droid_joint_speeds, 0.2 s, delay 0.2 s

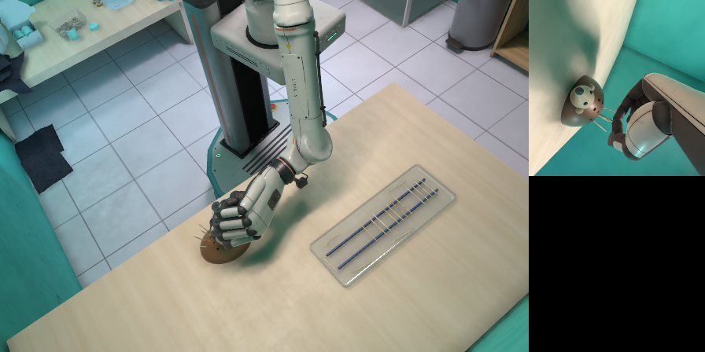R joints 38 44 113 -139 82 57, 356 -556 91, -68 -69 -25, 71 -71 5, 0, tips 24 58 154, 27 74 156, 9 62 100, -14 58 89, -30 56 81. Torso joints 520. Base. Camera 821 -728 954, -44 34 -83, 73 68 -11

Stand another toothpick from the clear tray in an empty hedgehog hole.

[0.00, 0.01, 0.00, 0.00, 0.00, 0.00, 1.00, 0.000, 0.000, 0.000, 0.000, 0.000, 0.000, 0.000, 0.000, 0.000, 0.000, 0.000, 0.000, 0.000, 0.000, 0.000, 0.000, 0.000, 0.000, 0.00]
